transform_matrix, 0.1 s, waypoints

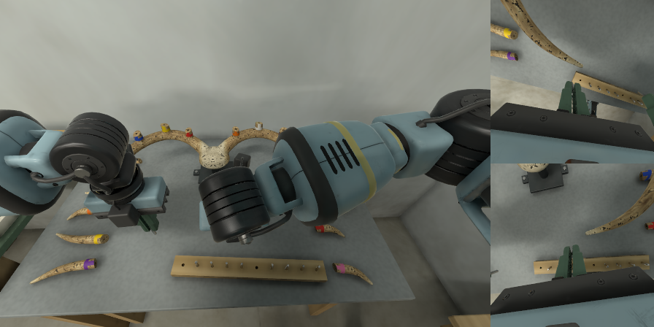R 414 23 144, 40 4 -91, 10 -100 -1, 4. L 394 195 159, 0 0 -100, 10 -99 0, 4. Base. Head 0 46. Camera 201 0 536, 70 0 -72, 0 -100 0
right matrix: 0.910 0.095 0.404 0.414 0.084 -0.995 0.045 0.023 0.406 -0.007 -0.914 0.144; gripper: 0.004
left matrix: 0.995 0.104 -0.001 0.394 0.104 -0.995 -0.003 0.195 -0.001 0.003 -1.000 0.159; gripper: 0.004
base: 0.000 0.000 0.000
head: -0.002 0.798

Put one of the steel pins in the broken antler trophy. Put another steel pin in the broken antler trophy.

right matrix: 0.907 0.081 0.412 0.478 0.071 -0.997 0.041 0.044 0.414 -0.008 -0.910 0.187; gripper: 0.000
left matrix: 0.979 0.204 0.000 0.427 0.204 -0.979 -0.003 0.237 0.000 0.003 -1.000 0.215; gripper: 0.000
base: 0.001 0.000 -0.001
head: -0.009 0.793
